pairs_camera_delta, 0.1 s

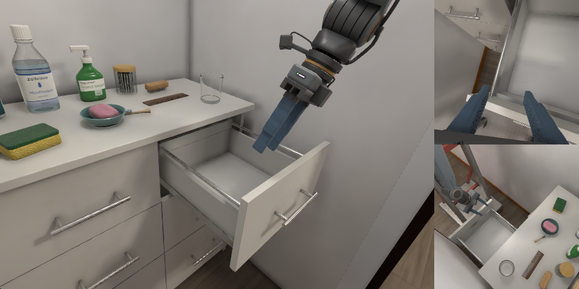R 108 1 509, -47 80 36, 56 -4 83, 61. Camera 492, 7 -87 -49

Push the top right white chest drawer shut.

position x=+49 y=+19 z=-6 rotation rx=+2.8 ry=+2.5 rz=-0.5
